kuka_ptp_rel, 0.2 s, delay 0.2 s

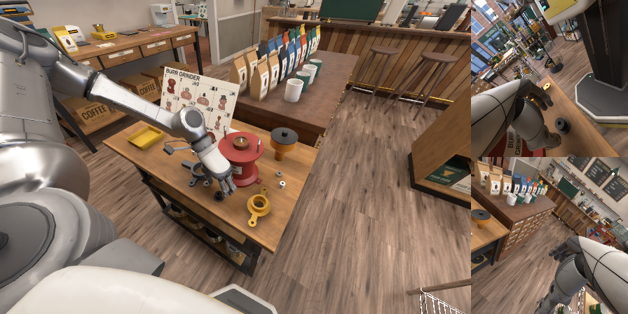R joints 16 106 31 109 -75 94 -150, 407 -388 444, 0 0 -100, 100 0 0, 104, tips 9 -10 133, 25 112 135, 7 113 135, -11 113 131. L joints 94 83 -124 121 -41 36 87, 404 228 65, 0 0 -100, 24 97 0, 57, tips 13 -14 134, 26 -87 135, 7 -88 135, -11 -44 70. Torso joints 646. Base. Head 25 45. Camera 128 34 547, 64 29 -71, 42 -91 0

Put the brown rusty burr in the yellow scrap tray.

R: PTP_REL {A1 -0.07, A2 0.06, A3 -0.10, A4 -0.02, A5 0.01, A6 -0.14, A7 -0.04}
L: PTP_REL {A1 4.55, A2 -0.44, A3 3.30, A4 -3.34, A5 3.88, A6 10.60, A7 -3.04}
L: GRIP(67.2)
